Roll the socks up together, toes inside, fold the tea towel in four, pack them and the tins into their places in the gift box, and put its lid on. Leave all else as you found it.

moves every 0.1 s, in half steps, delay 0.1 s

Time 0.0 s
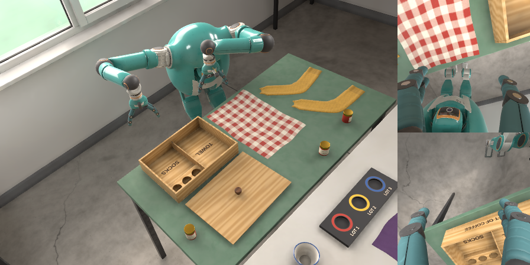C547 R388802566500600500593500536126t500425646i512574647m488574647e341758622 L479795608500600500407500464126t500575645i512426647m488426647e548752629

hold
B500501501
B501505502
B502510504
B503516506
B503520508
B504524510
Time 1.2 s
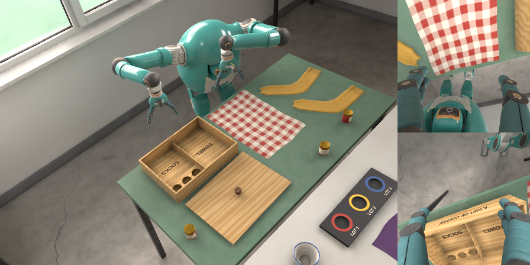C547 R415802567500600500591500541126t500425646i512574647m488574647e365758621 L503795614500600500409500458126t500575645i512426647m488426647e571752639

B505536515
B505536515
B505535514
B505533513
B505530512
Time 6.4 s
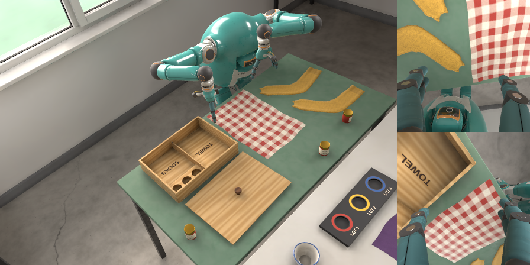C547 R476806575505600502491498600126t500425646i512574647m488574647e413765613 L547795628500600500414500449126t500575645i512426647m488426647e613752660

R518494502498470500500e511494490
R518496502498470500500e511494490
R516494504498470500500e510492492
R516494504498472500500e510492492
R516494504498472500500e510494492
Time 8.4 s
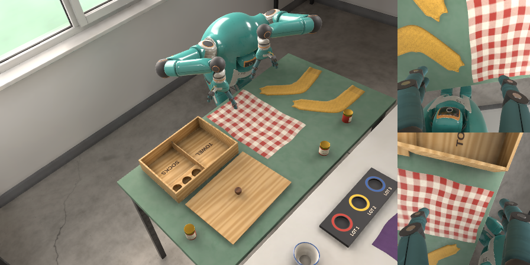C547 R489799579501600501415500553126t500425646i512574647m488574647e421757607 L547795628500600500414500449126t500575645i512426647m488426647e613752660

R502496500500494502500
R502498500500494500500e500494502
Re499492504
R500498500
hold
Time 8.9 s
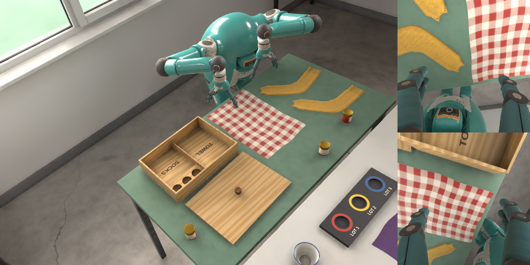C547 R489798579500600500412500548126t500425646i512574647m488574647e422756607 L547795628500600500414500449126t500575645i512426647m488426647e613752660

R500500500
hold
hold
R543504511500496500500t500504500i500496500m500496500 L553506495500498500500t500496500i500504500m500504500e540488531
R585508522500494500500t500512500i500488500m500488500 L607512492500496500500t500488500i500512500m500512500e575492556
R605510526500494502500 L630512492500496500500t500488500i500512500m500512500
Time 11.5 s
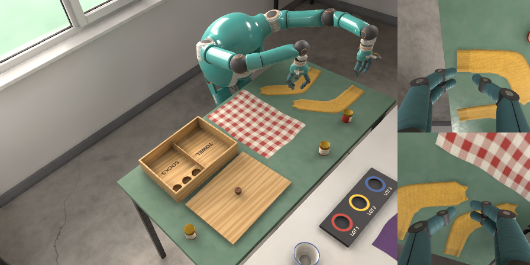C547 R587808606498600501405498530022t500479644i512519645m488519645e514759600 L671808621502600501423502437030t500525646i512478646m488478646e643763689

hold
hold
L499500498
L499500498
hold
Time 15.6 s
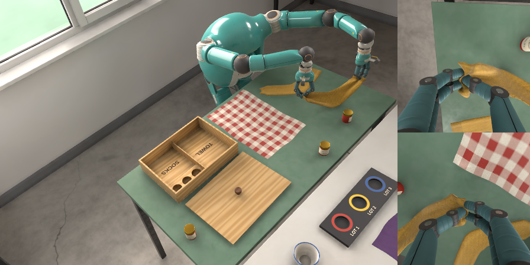C547 R593811593501599489404504529000t500496641i512508645m488507644e519761602 L671811617504599489424496436000t500505641i512492644m488493644e646767693

R499418496488500499500 L502416500488500497500
R499424496488500497500 L502424500490500498500
R501454496 L502454500
R500486498 L500486500498502500500
hold
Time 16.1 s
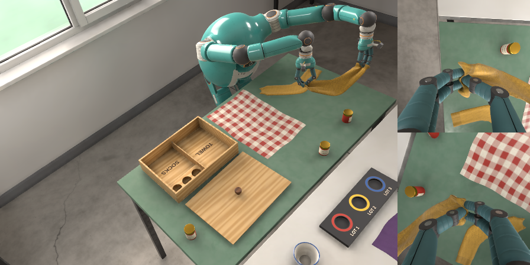C547 R593793592503598480404508528000t500496641i512508645m488507644e519750606 L671793617505598481424492436000t500505641i512492644m488493644e645759695

R500500500
hold
R493500502500498500500 L493500504500498500500
R469504515502494500500 L466502522504492501500
R446506528506488501500 L440504543506488501500e517492554
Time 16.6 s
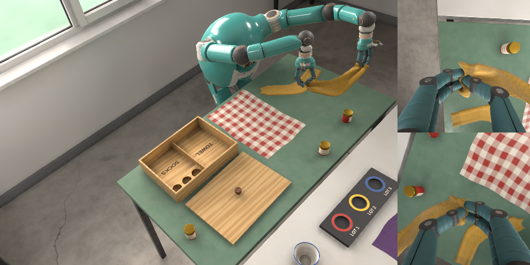C547 R592793592503598480404508527000t500496641i512508645m488507644e518750606 L670793618506598481424492435000t500505641i512492644m488493644e645759696

R433506535508486502500 L427504554506486501500
R433504535507486504500 L424506555507484504500
R434508533507486504500 L427510554507484504500
R438508532508486502500 L432508551507486504500
R444514533508486502500 L436514550507486504500
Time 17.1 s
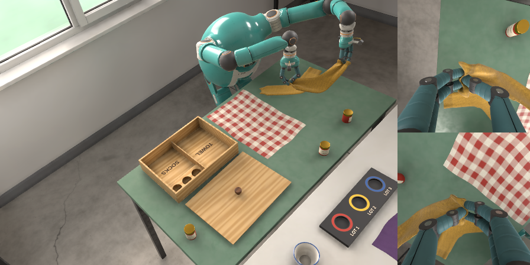C547 R576795601503599486401505516000t500496641i512508645m488507644e502750597 L652795630506599487433495426000t500505641i512492644m488493644e649758709

R452522533507488504500 L445522546509486504500
R464532530509492504500 L459534539509492504500
R474542529509498504500 L473544532509498504500
R482550529511500505500 L481552528511500505500
R487554528511500505500 L485554527509500504500
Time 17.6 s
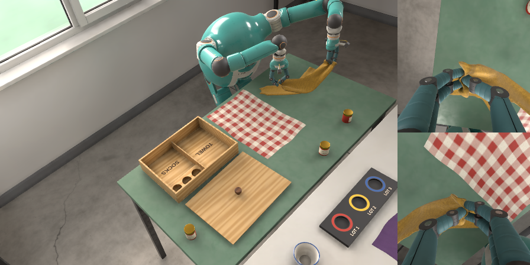C547 R564803610501600494400501508000t500496641i512508645m488507644e492754592 L638803643504600496440499420000t500505641i512492644m488493644e651759716

R488554530509500504500 L486552530507500504500e503506519
R487550534505500503500 L485548533507500504500
R486544540 L484542537
R483538543 L481540541
R483536543 L481538543
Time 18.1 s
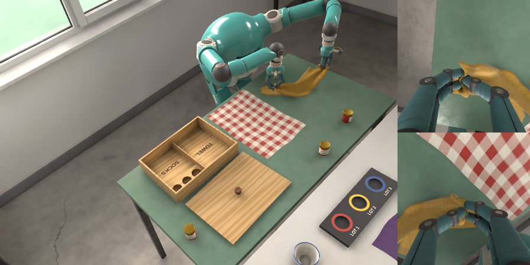C547 R560817620498600500400498508000t500496641i512508645m488507644e492761590 L633817652501600502440502420000t500505641i512492644m488493644e652761722

R483536543 L481536543
R485534542502500500500 L481534541
R486532538 L482532537
R487530534e510504502 L485530533
R488528532e510504502 L486530530
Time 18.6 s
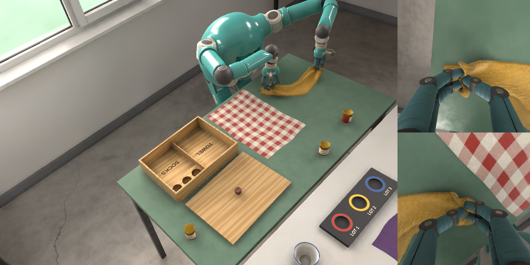C547 R555827631498600500400498508000t500496641i512508645m488507644e494765590 L628826663501600501440502420000t500505641i512492644m488493644e652762732

R490526531 L487530528
R491524527t500515492i500485493m500485493 L489528526t500484492i500515493m500514493
R490514516t500512495i500488495m500488495 L496516517t500487494i500513495m500512495
R490506506t500510496i500489496m500490496 L501504511t500489495i500512495m500511495
R492502500t500505498i500493497m500494497 L504500507t500494497i500507497m500506497
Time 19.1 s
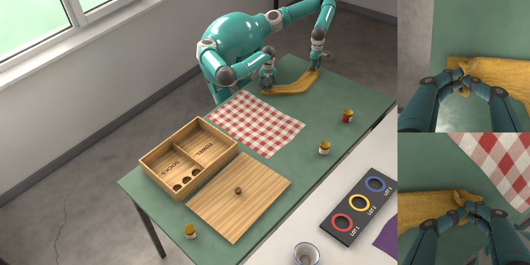C547 R552832638498600500400498507000t500496642i512508645m488508645e496767590 L625832670501600501440502420000t500505642i512492645m488493645e651763737

R492500500t500494502i500502500m500503500 L507502506t500506502i500498500m500497500
R492500500t500487503i500508501m500509501 L507502506t500512504i500492502m500491502
R492502500t500487504 L506500508t500513504i500491502m500490502
R492502500t500486502i500511501m500511501 L504500507t500513503i500489502m500489502
R491500502t500493501i500506501m500506501 L504500507t500506501i500494501m500495501
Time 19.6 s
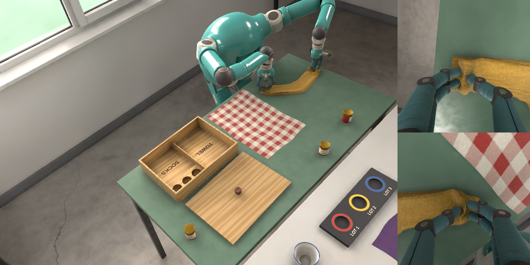C547 R550832638498600501400498508014t500484645i512515646m488515646e495767589 L627833672501600501440502420014t500516645i512485647m488485646e651762740

R491500502t500493500i500507500m500507500 L504502507t500507500i500493500m500493500
R492500500m500504500 L505502505
Rm500503500 L503500503m500496500
R498500500 Lt500501500
hold
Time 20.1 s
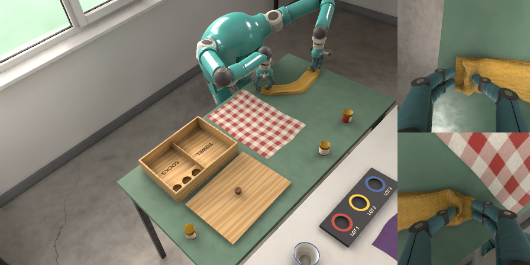C547 R548832638498600501400498508030t500476645i512523646m488523646e493767589 L628833673501600502440502420030t500524646i512477647m488477647e650762742

L500500500
R500496500i500501500m500501500 L500496500t500501500
R496484501 L503484505
R491472502499500498500t500499500 L510470509i500499500m500499500
R491470502498500493500m500501500 L522460510
R498474500499500489500 L535458509
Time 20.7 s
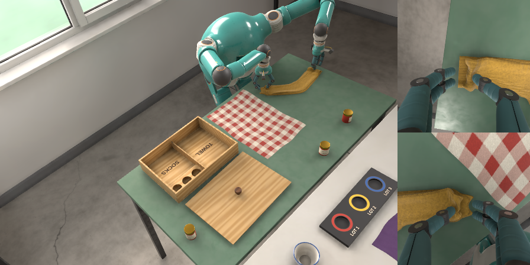C547 R547828638500600500400500508031t500475645i512524646m488523646e492765589 L629828674501600501440502420031t500525646i512477647m488477647e650760744

R507476498499500481500 L552454507
R513480499499500473500 L565450504
R515482500498500468500 L569450503498502500500
R513484499499500473500 L569450503
R508492500500500485500 L569450503500500500500
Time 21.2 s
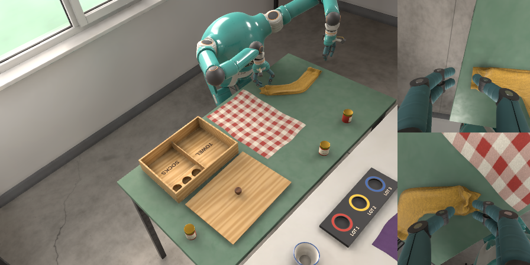C547 R550822638522598498403522507032t500475645i512524646m488524646e484763588 L645815676501600500439501421032t500525646i512476647m488476647e647758750

R504498499500500494500 L569450503
L567450503500500500500
L561456503
L536474503498500500500
hold
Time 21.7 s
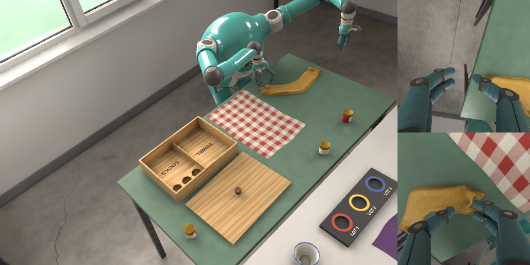C547 R551822638526596498404526507032t500475645i512524646m488524646e481764587 L662803677500600500439500420032t500525646i512476647m488476647e647757748

hold
R500504500499500504500m500499500
R505526503500500515500t500501500
R511548507502498523500e552516505
R511552505503498521500
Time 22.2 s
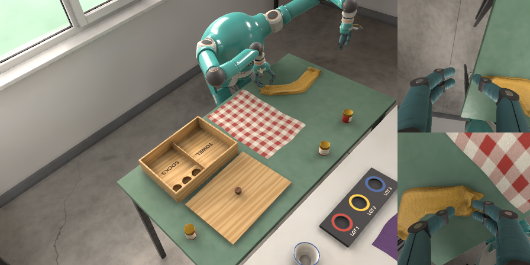C547 R551826638519598498402519507031t500475645i512524646m488523646e484764588 L663802677500600500439500420032t500525646i512476647m488476647e647757749

R508544502501500513500
R501536502
R500530502t500503500i500497500m500497500
R502518500t500506498i500495499m500496499
R506510500t500503500i500498501m500498501
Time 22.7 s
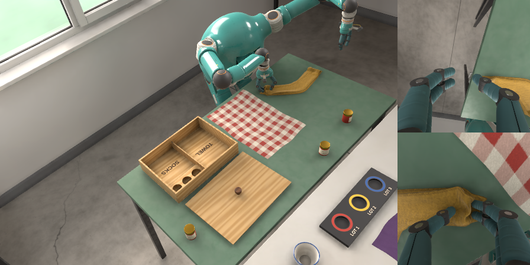C547 R552835639511599499401511507027t500477645i512521646m488521646e492770588 L663802677500600500439500420032t500525646i512476647m488476647e647757749

R509508498501500502500i500501501m500501501
R507506498501500504500t500511497i500494499m500493499
R507506498501500504500t500522491i500485495m500485495
R508506500501498504500t500526487i500480493m500480493
R508502500499498506500t500520490i500483494m500483494
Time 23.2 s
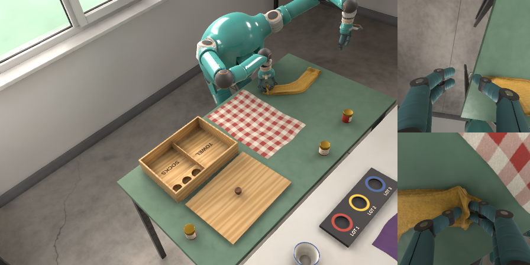C547 R554836639507600500400507507002t500492641i512511643m488511643e494770589 L663802677500600500439500420032t500525646i512476647m488476647e647757749

R506498500499500506500t500516492i500486495
R506498500501500504500m500485494
R506500500501500504500t500517491i500487495m500485494
R506500500500500506500
R506500500500500506500i500486494
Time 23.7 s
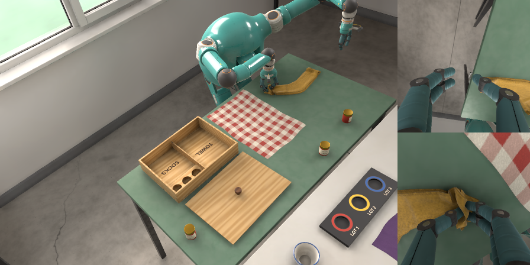C547 R556836639502600500400502506000t500493641i512508643m488509644e498770590 L663802677500600500439500420032t500525646i512476647m488476647e647757749

Rt500518490m500484493
hold
hold
R506482500501500504500i500485494
R513466499501500511500
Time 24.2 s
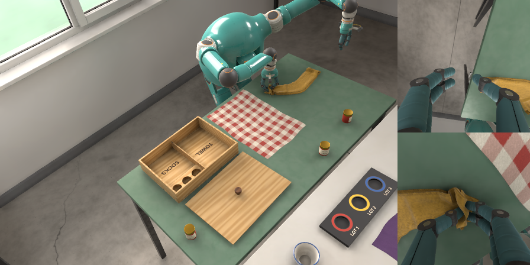C547 R556835639499600500400499506000t500493641i512508644m488509644e499770591 L663802677500600500439500420032t500525646i512476647m488476647e647757749

R519462499500500515500t500519490
R523468498501500521500i500485493m500484493
R533478498503500530500
R540490498503500536500t500519489i500484493m500483492
R542502498502500533500t500520489
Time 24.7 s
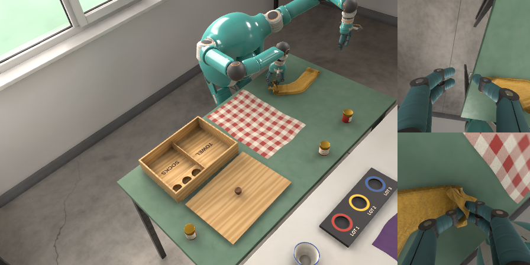C547 R562827638482598502402482506000t500494642i512508644m488509645e510766596 L663802677500600500439500420032t500525646i512476647m488476647e647757749

R542512498501500527500e566494548
R533520498500500516500m500482492e548490539
R525522498i500483492e529498524
R517516498t500514493i500488495m500487495
R513506497t500500499i500499500m500498499
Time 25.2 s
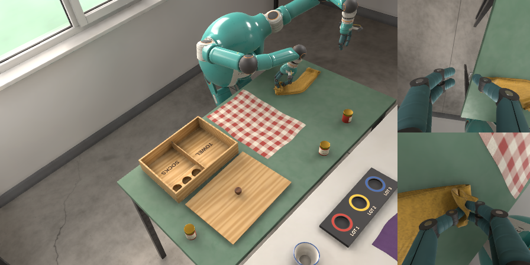C547 R571831638462592502408462506000t500494642i512509645m488509645e525766607 L663802677500600500439500420032t500525646i512476647m488476647e647757749

R511500499t500490503i500506502m500506501
R508500500t500489503i500507502m500507501
R508500500t500484503i500513501m500512501
R510500501t500493501i500506500m500506500
R510500501t500491500i500509500m500509500
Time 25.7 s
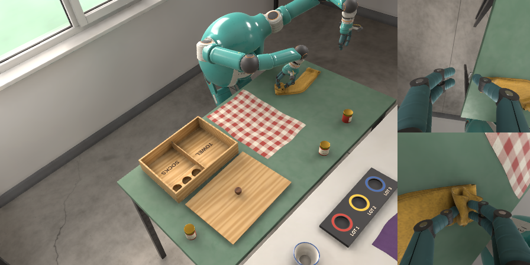C547 R574831637462593502408462506020t500481646i512517647m488517647e527766608 L663802677500600500439500420032t500525646i512476647m488476647e647758749

R509500498t500496500m500505500
hold
hold
hold
R498480501t500498500i500501500m500502500
R494464500501500496500
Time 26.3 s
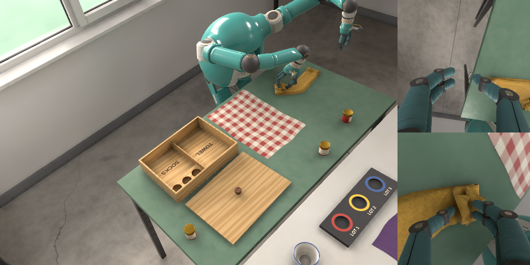C547 R575831637463593502408462506031t500475646i512524647m488523647e528767609 L663802677500600500439500420032t500525646i512476647m488476647e647758749

R482470499498500475500m500501500
R469486500496500451500
R460494502495500439500
R458500504496500435500
R458506504496500435500
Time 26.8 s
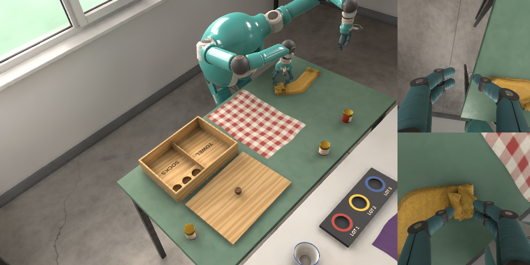C547 R570826637493600500400493507034t500474646i512525647m488525647e511760598 L663802677500600500439500420032t500525646i512476647m488476647e647758749

R462510505495500437500
R472518505499498456500
R489528503501498482500
R504530501
R510526501
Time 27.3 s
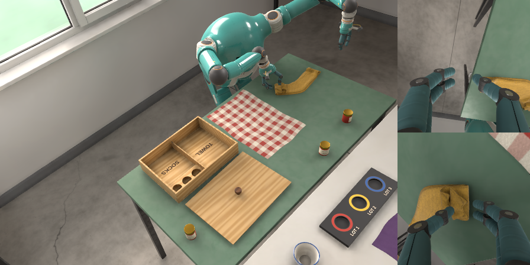C547 R563829638538592498408538506034t500474646i512525647m488525647e488764588 L663802677500600500439500420032t500525646i512476647m488476647e647758749

R515514498
R519498499
R521486499
R519478499
R521478497
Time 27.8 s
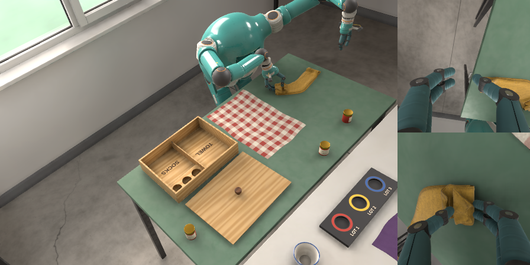C547 R567832638538593498408538506034t500474646i512525647m488525647e492766589 L663802677500600500439500420032t500525646i512476647m488476647e647758749

R527482499
R535490499
R544498497e531496510
R544498497
R538492497
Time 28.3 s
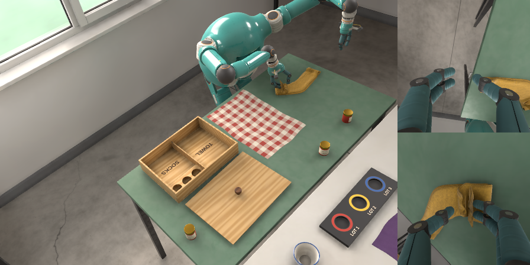C547 R576828637537593498407537506034t500474646i512525647m488525647e498764591 L663802677500600500439500420032t500525646i512476647m488476647e647757749

R521478499500500502500
R500464500
R473466501500500506500
R448476503501500511500
R435484504501500513500
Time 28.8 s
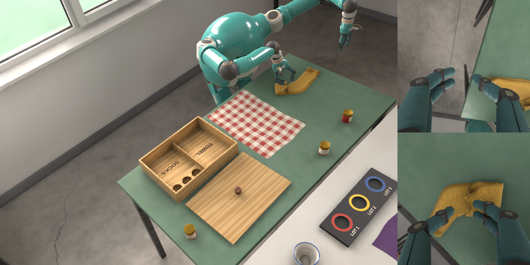C547 R579821637535594498406535506034t500474646i512525647m488525647e500761593 L663802677500600500439500420032t500525646i512476647m488476647e647757749

R435486504500500515500
R454490503501500511500
R481496501
R498500501500500502500
hold
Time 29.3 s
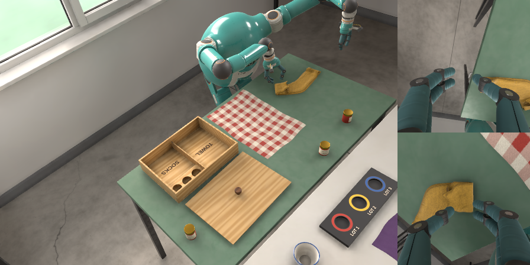C547 R566818638526596499404526506034t500474646i512525647m488525647e493757591 L663802677500600500439500420032t500525646i512476647m488476647e647757749

hold
hold
R500522498501500504500e504504499
R500542498500500506500t500501500
R502548500500500506500
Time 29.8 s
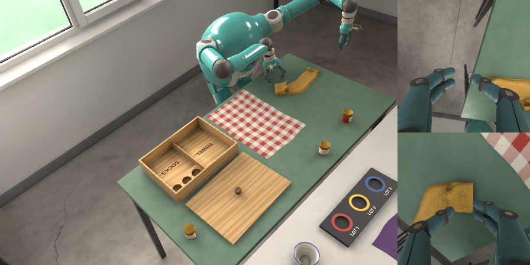C547 R566820638525597498403525506034t500474646i512525647m488525647e494757591 L663802677500600500439500420032t500525646i512476647m488476647e647757749

R502544500500502506500
R502538500
R504532499
R504530499
R502528500t500503500i500497500m500497500
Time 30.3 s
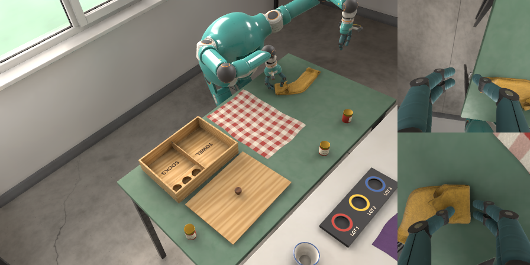C547 R566831638521598498402521507033t500474646i512525647m488525647e498763591 L663802677500600500439500420032t500525646i512476647m488476647e647757749

R504516501t500506498i500496499m500496499
R506504500t500504500i500496500m500497500
R507500498501500504500t500504499i500497500m500497500
R506498500501500511500t500513495i500490497m500490497
R508498500501500511500t500523490i500482494m500482494
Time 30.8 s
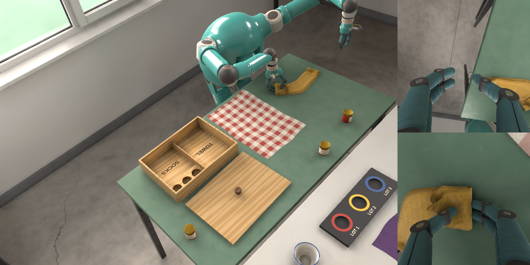C547 R567835638520598498402520507026t500479645i512521646m488522646e499766591 L663802677500600500439500420032t500525646i512476647m488476647e647757749

R508496500501500511500t500526488i500479492m500479492
R506496500499500510500i500484494m500484494
R508496500499498510500t500516493i500486495m500486495
R508498500501500511500
R508498500501500511500t500516492i500485494m500485494
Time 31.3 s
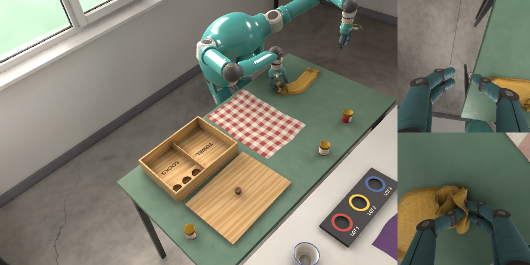C547 R569834638510599499401510507000t500493640i512510643m488511643e505765594 L663802677500600500439500420032t500525646i512476647m488476647e647757749

R508500500501500511500t500517491i500484493m500484493
R506500500501500511500
Rt500518490i500484493m500484493
hold
R500500500
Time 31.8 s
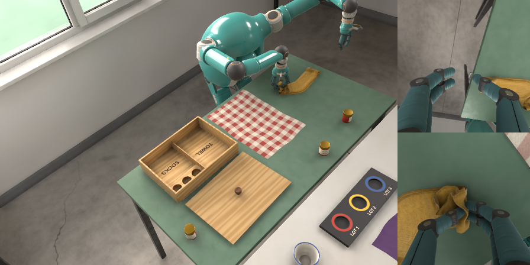C547 R571834638500600500400500507000t500494641i512510644m488510644e510765596 L663802677500600500439500420032t500525646i512476647m488476647e647757749

Ri500483493m500483493
R502498499
R508484500499498504500i500483492
R516468500499494510500t500519489i500483492m500483492
R525466500500492515500
R529472499500492516500
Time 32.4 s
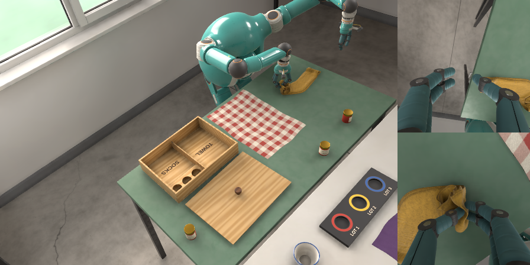C547 R573829638495600500400495504000t500493642i512509645m488510645e512763598 L663802677500600500439500420032t500525646i512476647m488476647e647757749

R535480499500488523500
R542488498499486527500
R545496501498484524500
R545502501499484520500
R544508499498486516500
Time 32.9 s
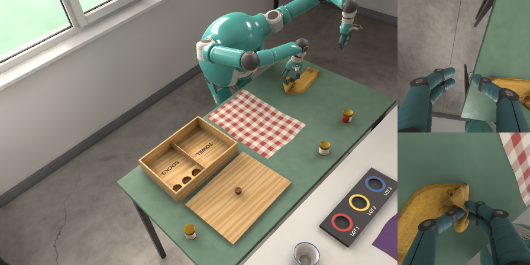C547 R582825637476597498403476494000t500494642i512509645m488510645e528763610 L663802677500600500439500420032t500525646i512476647m488476647e647757749

R540514498499488514500
R533520500498492508500
R529520501500494502500t500517491i500484493m500484493
R519514499t500514493i500487494m500487494
R512506501t500512494i500488495m500488495
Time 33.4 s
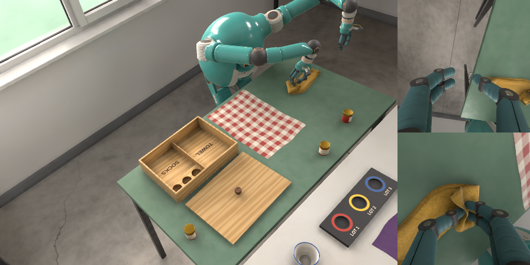C547 R593829638466594495408465484000t500494642i512509645m488510645e540768623 L663802677500600500439500420032t500525646i512476647m488476647e647757749

R510500502t500507497i500492497m500492497
R508500500t500497501i500501500m500501500
R508500500t500488503i500509501m500508501
R508500500t500489503i500507501m500507501
R508498502t500483502i500513501m500512501
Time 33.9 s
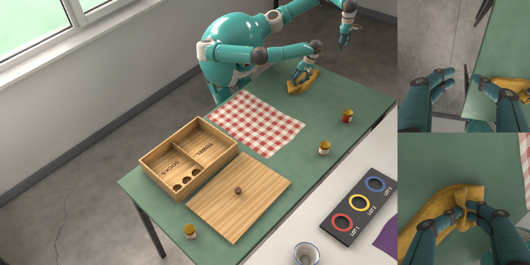C547 R595830638466594495407466484009t500487644i512514646m488514646e542769626 L663802677500600500439500420032t500525646i512476647m488476647e647757749

R508496502t500493501i500505501m500505501
R506486501t500493500i500507500m500507500
R504474501
R500464500499500496500t500497500i500504500m500504500
R492460500500502492500
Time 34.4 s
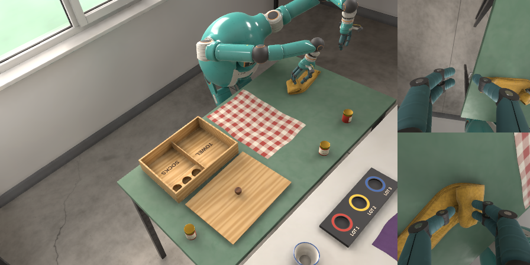C547 R597826638466594494407466484031t500475645i512523647m488523646e543767629 L663802677500600500439500420032t500525646i512476647m488476647e647757749

R480468497501506480500
R470480497502508469500m500501500
R460484496503510462500t500499500i500501500m500501500
R453484498505512456500e401472411
R449482499505514454500m500501500
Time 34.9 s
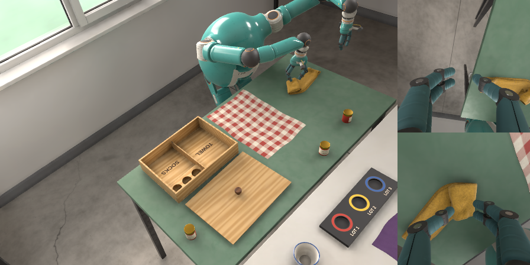C547 R591819637488599496401488489034t500474645i512525647m488525647e529759612 L663802677500600500439500420032t500525646i512476647m488476647e647757749

R445482498504514452500
R451488500505512456500
R471494501504506476500
hold
hold
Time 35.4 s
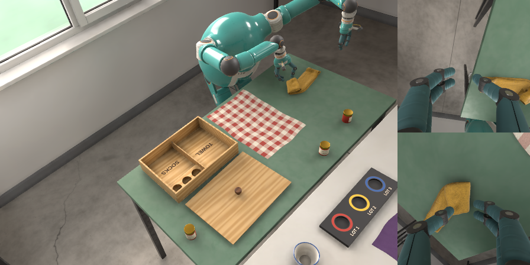C547 R580815637527596500404527501036t500473645i512526647m488526647e503756595 L663802677500600500439500420032t500525646i512476647m488476647e647757749

hold
R504520499500502498500
R510538501499506496500
R514544501499506496500
R512542501499506496500
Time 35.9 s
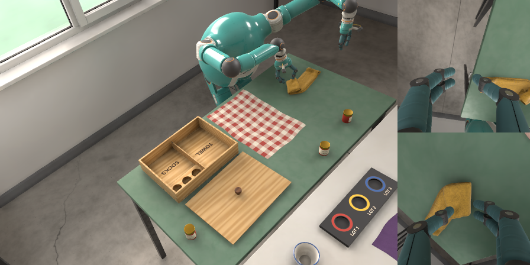C547 R582821637528596499404528503036t500473645i512526647m488526647e504759595 L663802677500600500439500420032t500525646i512476647m488476647e647757749

R508536500
R504532499
R502530499
R502528500
R502528500
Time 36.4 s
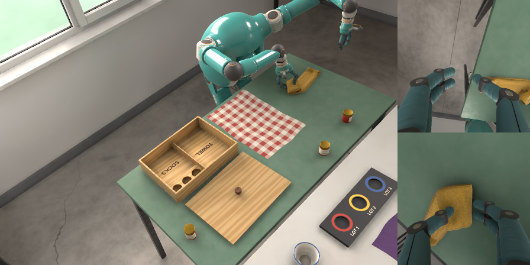C547 R583829637529596498405529505036t500473645i512526647m488526647e506764594 L663802677500600500439500420032t500525646i512476647m488476647e647757749

R502528499t500503500i500497500m500497500
R504516499t500506499i500495499m500495499
R504504499t500503500i500496500m500497500
R506498500500500506500t500504499i500496499m500497499e513490507
R508496500503500513500t500515495i500489497m500489497
